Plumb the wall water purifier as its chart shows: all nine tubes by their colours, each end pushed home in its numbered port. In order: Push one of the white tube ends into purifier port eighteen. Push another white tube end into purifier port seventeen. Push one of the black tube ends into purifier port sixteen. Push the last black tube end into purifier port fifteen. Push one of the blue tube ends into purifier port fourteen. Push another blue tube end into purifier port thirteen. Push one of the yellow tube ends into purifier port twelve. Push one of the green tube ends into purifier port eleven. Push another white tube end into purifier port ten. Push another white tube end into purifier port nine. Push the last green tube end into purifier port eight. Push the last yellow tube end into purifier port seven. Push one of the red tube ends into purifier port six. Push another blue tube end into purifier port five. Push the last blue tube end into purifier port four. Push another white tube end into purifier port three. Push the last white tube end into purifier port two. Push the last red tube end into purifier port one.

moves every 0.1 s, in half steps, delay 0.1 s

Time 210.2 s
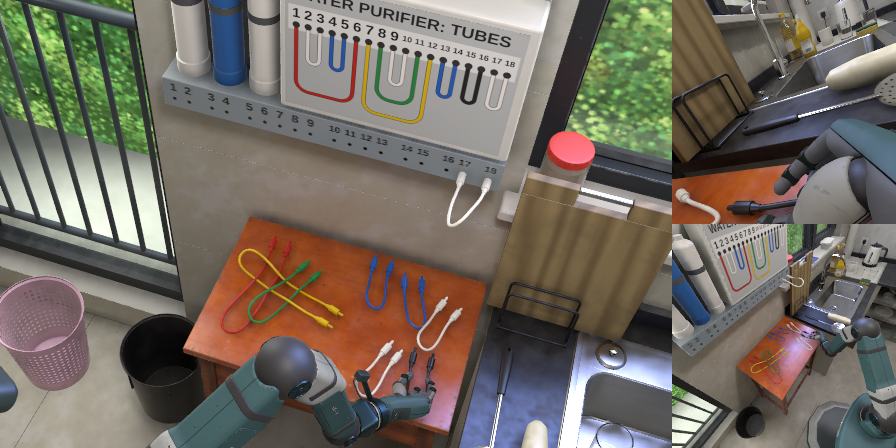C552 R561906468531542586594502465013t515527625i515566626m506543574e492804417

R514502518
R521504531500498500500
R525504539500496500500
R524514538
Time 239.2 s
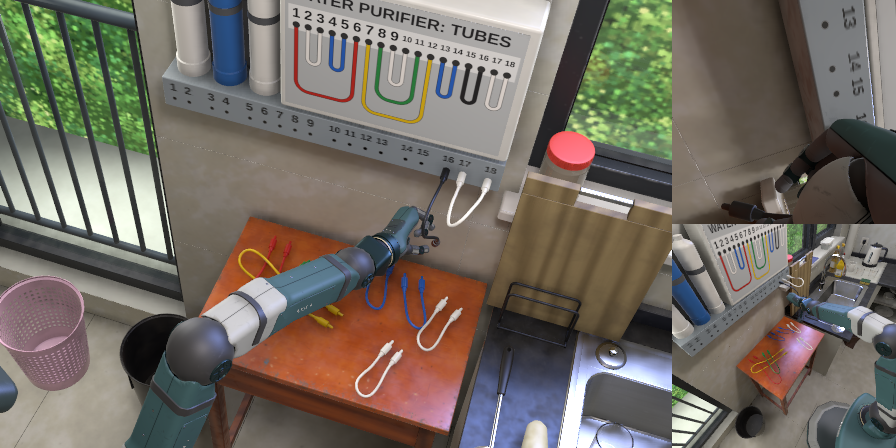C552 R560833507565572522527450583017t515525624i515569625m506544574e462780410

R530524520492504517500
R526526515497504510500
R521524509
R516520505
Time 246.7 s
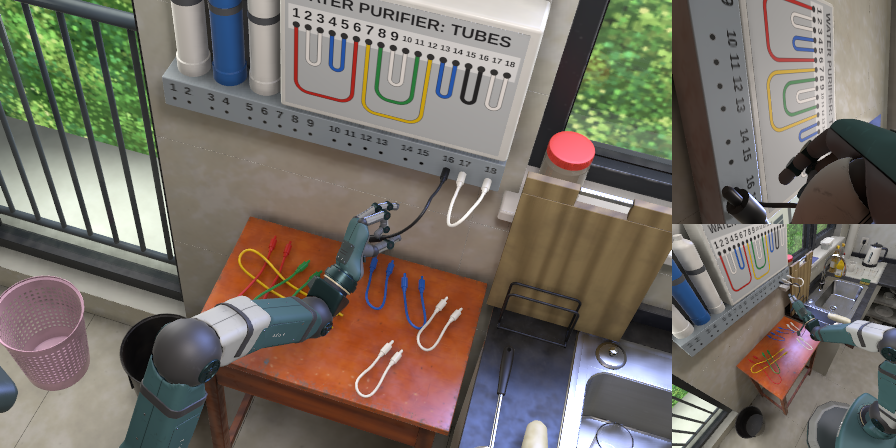C552 R541816501584515552490410542032t515515624i515579625m506544574e457778408

R534524511461504535500t500501500
R542526517458504539500t500509499i500492499m500500499
R547528521456504542500t500505500i500495500m499500500
R547526521457504540500t500504500i500496500m499500500
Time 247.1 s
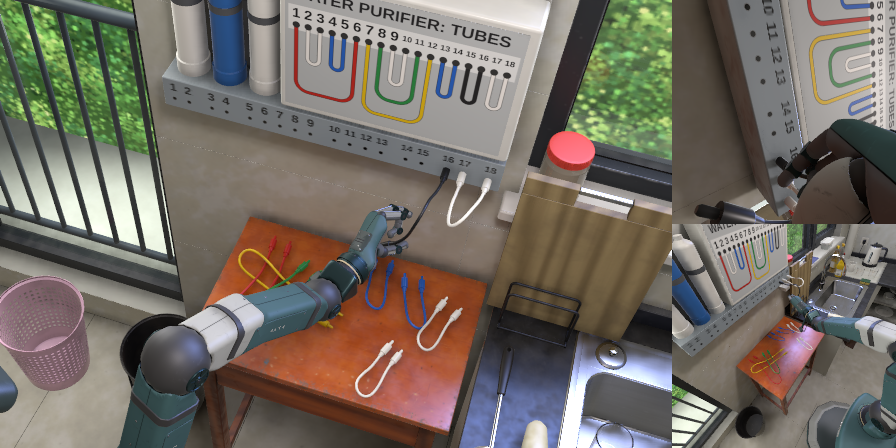C552 R550824503575553539516428568022t515521624i515573625m506543574e454776403

R544524518459504537500t500503500i500497500m500500501
R538520516466502532500t500499500i499500500
R530516513472502527500t500503500i500496500m501500500
R521512509481502518500t501511498i501489498m500500497
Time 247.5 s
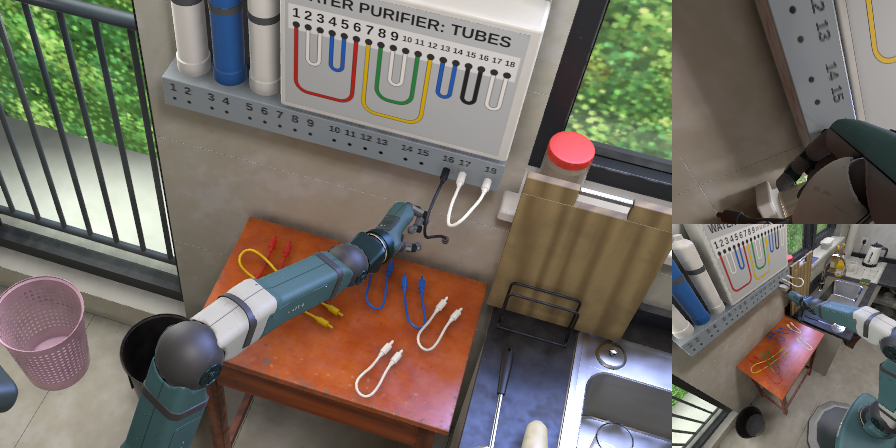C552 R556829505562575524530450581021t515522624i515572625m506543574e458778407

R515508506488502513500t500501500i500499500m500501500
Rt500509498i501491498m500500499
Rt499496501i499504501m500500502
hold
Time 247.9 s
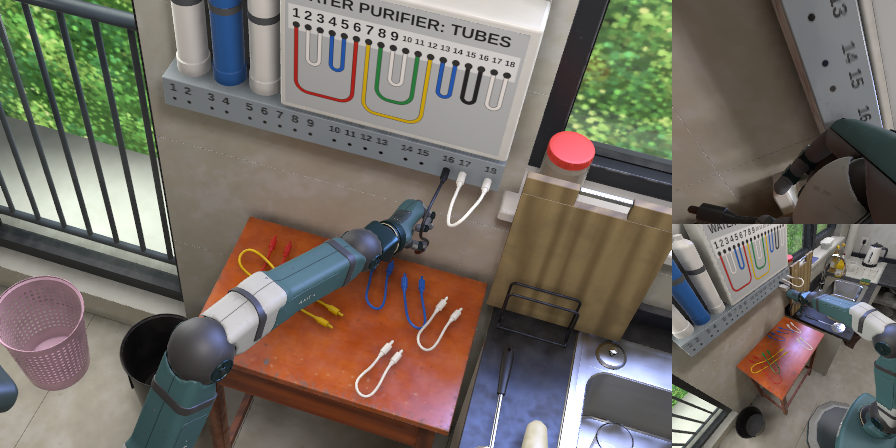C552 R559830506555582517534459584010t515529623i516564624m506544573e461780410

R500500500
hold
hold
hold
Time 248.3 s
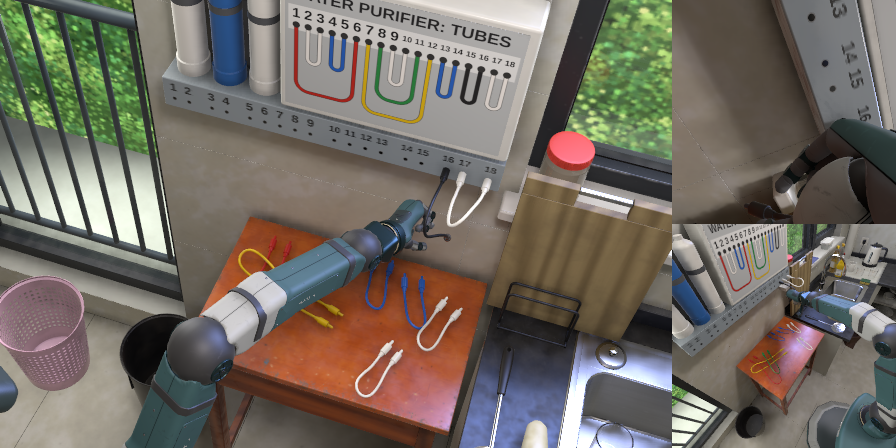C552 R559830506555581517534459584017t515524624i515569625m506543575e461780410

hold
hold
hold
hold
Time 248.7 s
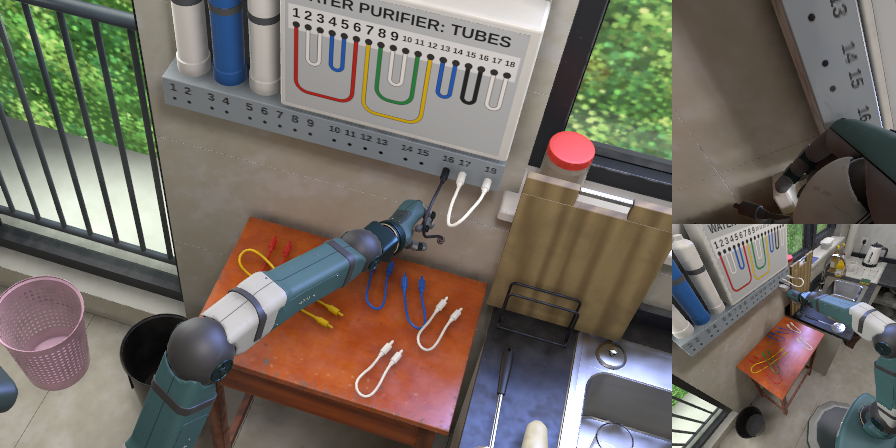C552 R559831506555581517534459584017t515524624i515569625m506543575e461780410

hold
hold
hold
hold
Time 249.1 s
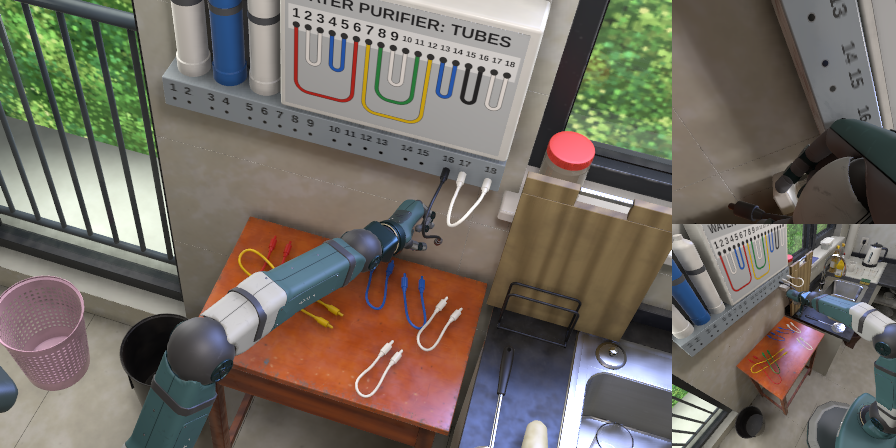C552 R559830506555581517534459584017t515524624i515569625m506543575e461780410

hold
hold
hold
R503506502501498496500
R506514505503498490500
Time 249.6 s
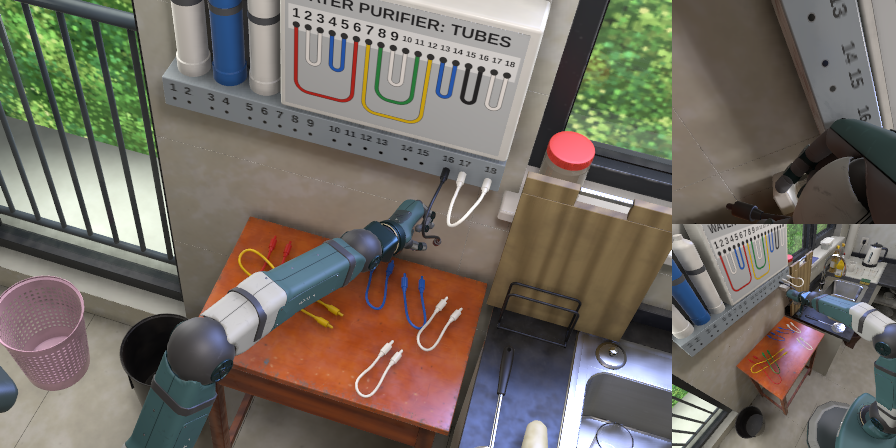C552 R559830506555581517534459584017t515524624i515569625m506543575e461780410

R510524510506498485500
R515530514508498483500
R519534515506498485500
R523534513504500491500
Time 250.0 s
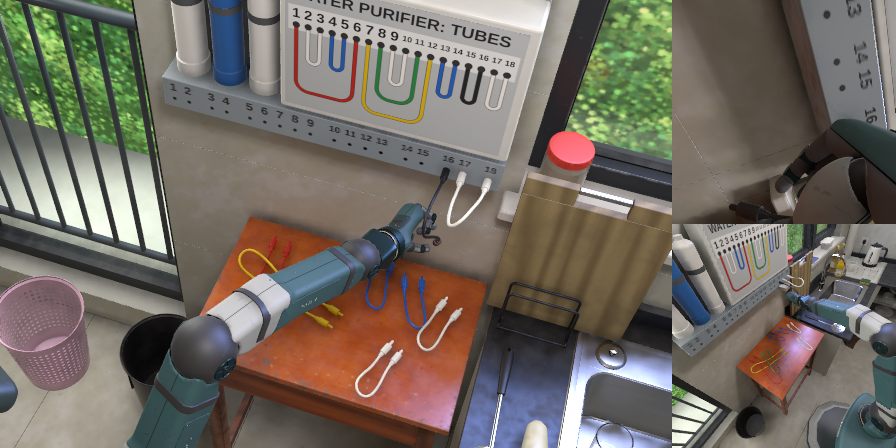C552 R561834508562575521529453583017t515524624i515569625m506543575e463781411

R521528509504502495500
R518520506
R510510503
R504504501
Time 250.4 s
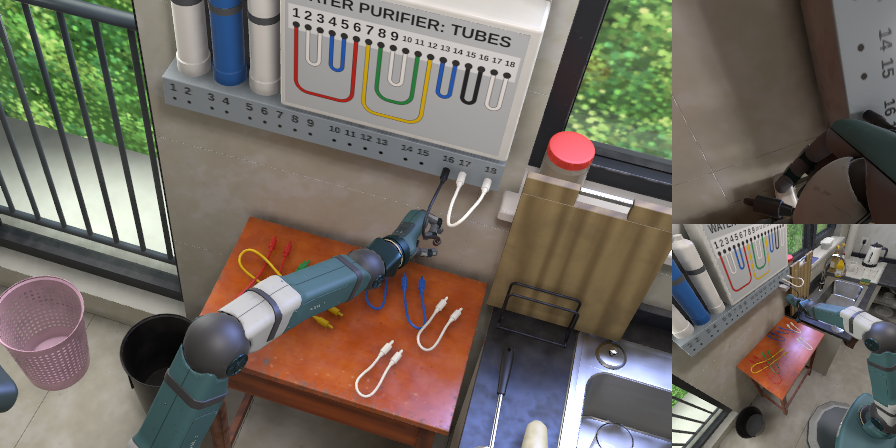C552 R565840510566572523527450582017t515524624i515569625m506543575e467784415

hold
hold
R500498500t500503500i500498500
Rt501508499i501493499m500500498
Rt500505500i500496500m500500499
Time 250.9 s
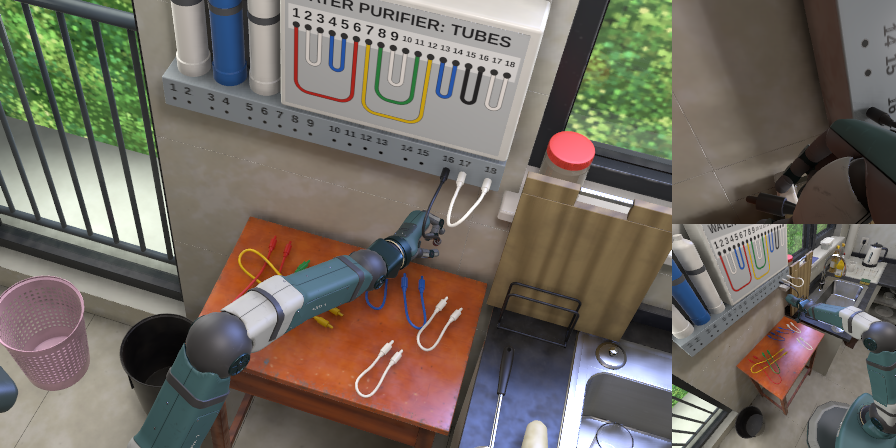C552 R566841510566572522527450582016t515525624i515568625m506543575e467784415

R498498499t500504500i500496500m500500501
Rt500502501i500497501m500500501
Rt500503500i500496500
Rt500504500i500495500
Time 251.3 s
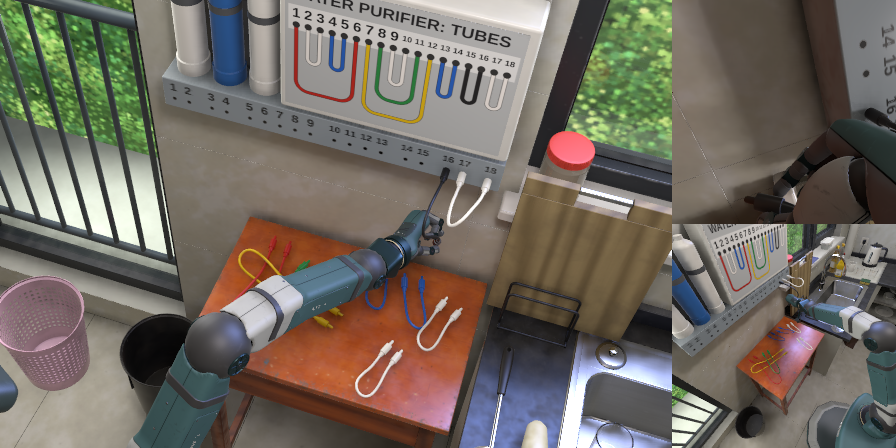C552 R566840510566572522527450582007t515531624i516562626m506543574e467784415

Rt500505500i501495500
Rt500502500i500497500
Rt500506498i501494498m500500499
Rt501513496i502487495m500500497
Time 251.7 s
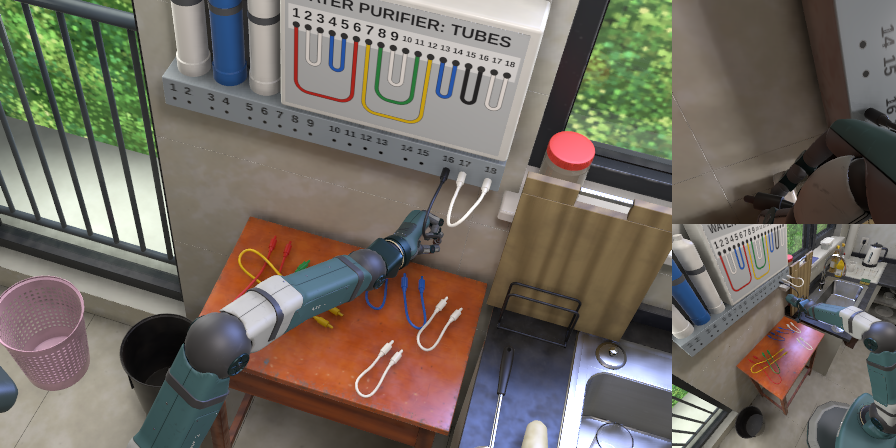C552 R566840510566572522527450582004t515533625i516560626m506543574e467784415

Rt502518493i503483492
Ri503484493m500500497
Rt502519494i503483494m500500497
Rt502518494m500500497
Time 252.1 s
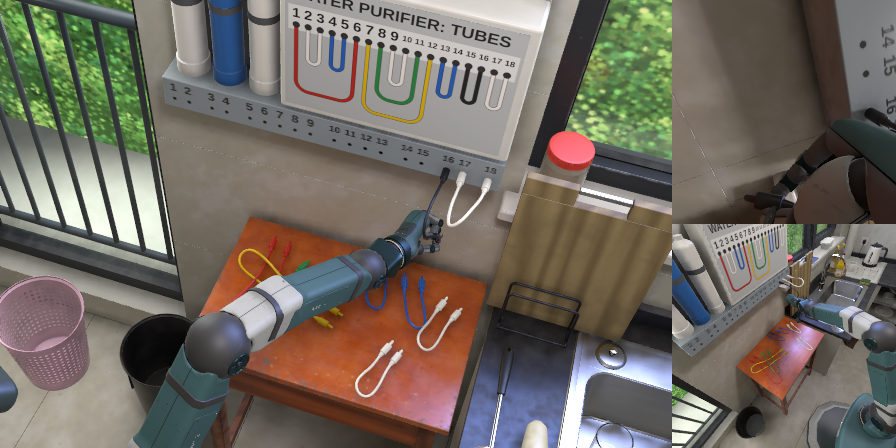C552 R566840510566572522527450582001t515534624i516558625m506544571e467784415

Rm500500497
hold
Rm500500497
Rt503521492i504480491m500500497
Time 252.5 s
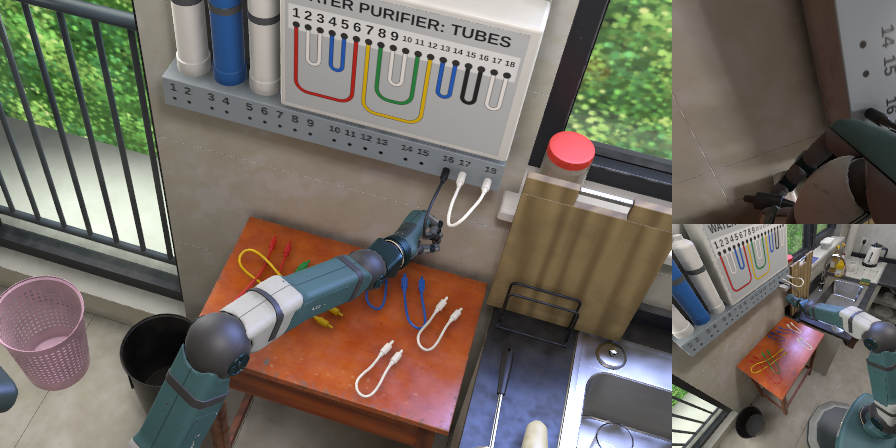C552 R566840510566572522527450582001t515535624i516558625m507544568e467784415

R498496499502500497500t503524490i504476489m500500497
R494492498506500492500m500500497
R488486496510498487500t505524490i497477489m500501498
R484482495514498485500t506524490
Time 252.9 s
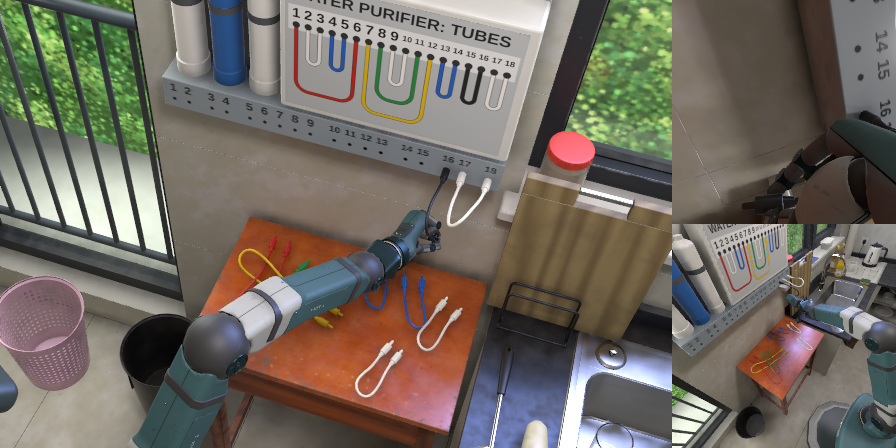C552 R565839510568569525525446581000t511535624i518557625m507544564e467784414

R479478494519498482500
R476474495523498480500
R473472492525498477500
R473470492527498475500
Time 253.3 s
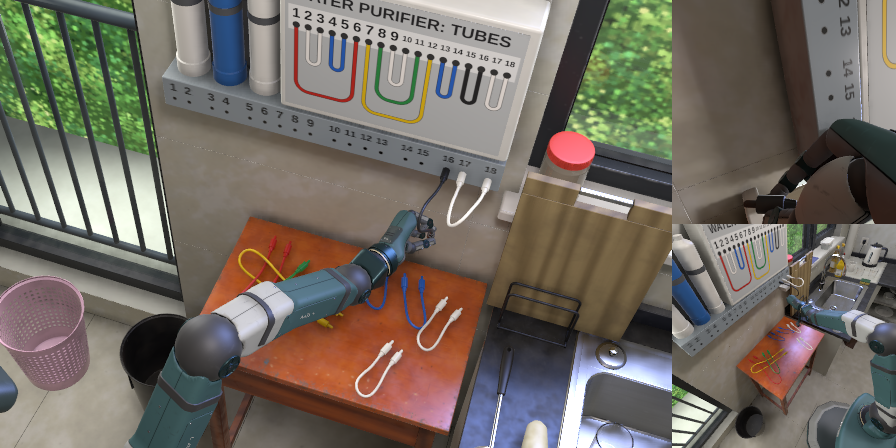C552 R560833509577553535514431571001t511535624i516557625m507545563e463781412

R474468495529498475500
R477470497529498475500
R479472501529498475500
R482472504528498473500
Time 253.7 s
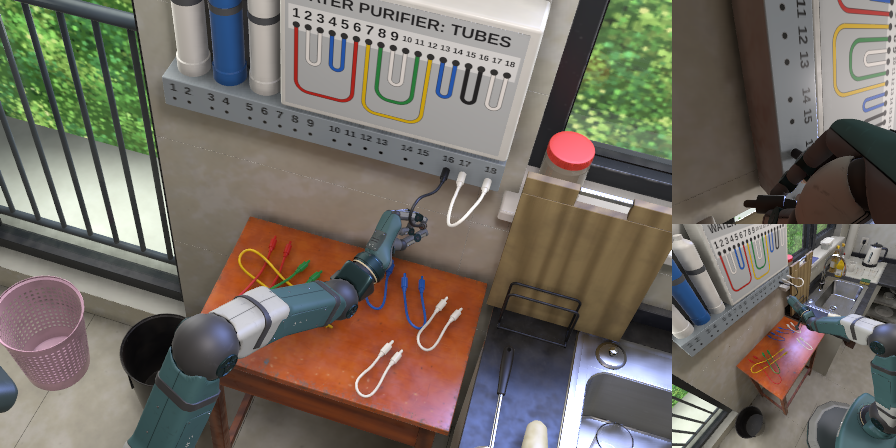C552 R555825509584530545499417556001t511535624i516558625m507545563e463782413

R484472508528498473500
R486474509529496475500
R488474513529496475500
R491474516529496475500
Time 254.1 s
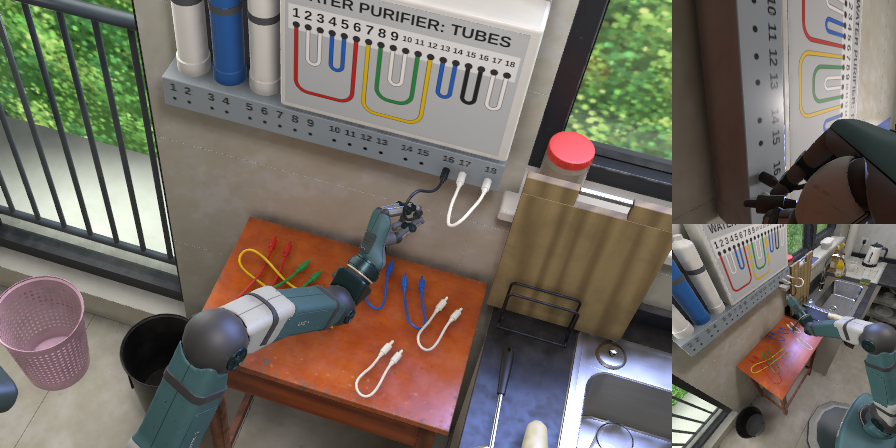C552 R553820510586508550484410541001t511535624i516558625m507545563e466785417

R493474520528496476500
R493474520528496476500
R494476518528498476500
R495478516524498478500
